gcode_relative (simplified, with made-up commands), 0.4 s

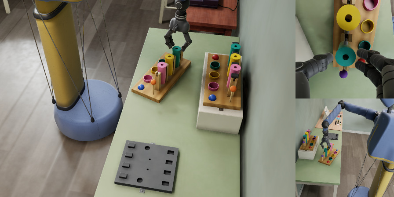R 710 -151 189, -2 -4 -100, -97 25 1, 49, tips 0 -37 176, 15 35 178, -15 35 178. Base. Camera 998 -1731 1353, -20 68 -70, 96 28 1

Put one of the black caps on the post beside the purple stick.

G91 G1 X0.1 Y0.4 Z15.8 A0.0 B0.0 C0.0 S49.8
